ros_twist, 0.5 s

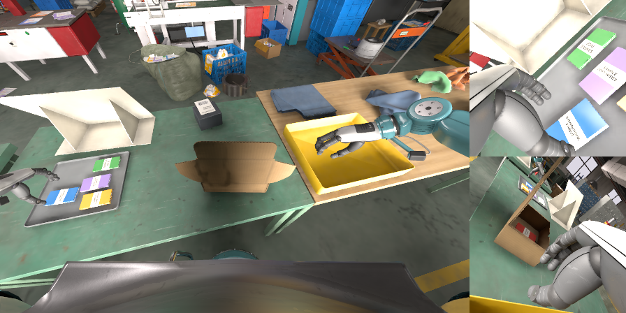R 440 -302 969, 4 26 -97, 17 95 26, 35, tips 15 22 124, 21 72 125, 4 72 125. L 354 651 869, 2 0 -100, -98 -19 -2, 74, tips 15 -2 124, 21 -91 126, 4 -91 125. Base. Head 0 54. Camera 132 0 1378, 58 0 -81, 0 -100 0

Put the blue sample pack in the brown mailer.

right_twist: {linear: {x: 0.000, y: 0.000, z: 0.000}, angular: {x: 0.00, y: 0.00, z: 0.00}}
right_gripper: {position: 0.035}
right_thumb: {thumb_x: 0.000, thumb_y: 0.000, thumb_z: 0.000}
right_index: {index_x: 0.000, index_y: 0.000, index_z: 0.000}
right_middle: {middle_x: 0.000, middle_y: 0.000, middle_z: 0.000}
left_twist: {linear: {x: 0.000, y: -0.002, z: -0.052}, angular: {x: 0.00, y: 0.00, z: 0.00}}
left_gripper: {position: 0.074}
left_thumb: {thumb_x: 0.000, thumb_y: 0.000, thumb_z: 0.000}
left_index: {index_x: 0.000, index_y: 0.000, index_z: 0.000}
left_middle: {middle_x: 0.000, middle_y: 0.000, middle_z: 0.000}
cmd_vel: {linear: {x: 0.000, y: 0.000}, angular: {z: 0.000}}
head: {pan: 0.00, tilt: 0.00}
